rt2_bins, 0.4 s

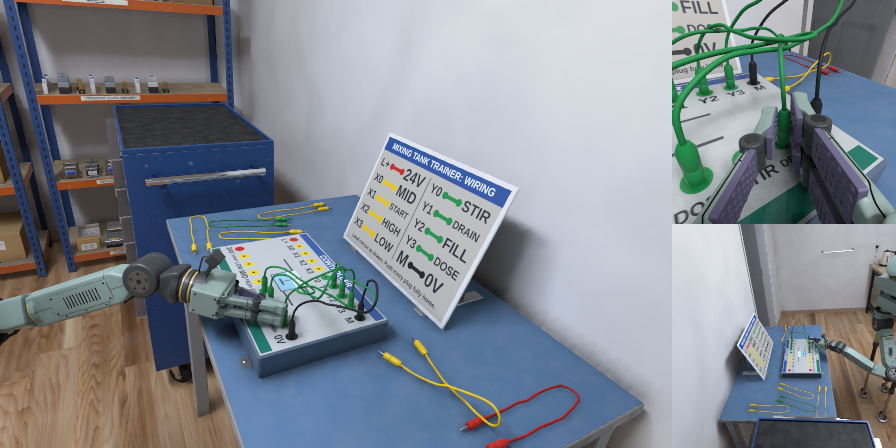R 706 -167 80, 57 -81 -15, -81 -58 4, 11. Base. Camera 302 -663 560, 67 61 -43, 69 -72 6

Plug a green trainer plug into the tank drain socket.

0 128 128 128 128 128 128 202 128 128 128
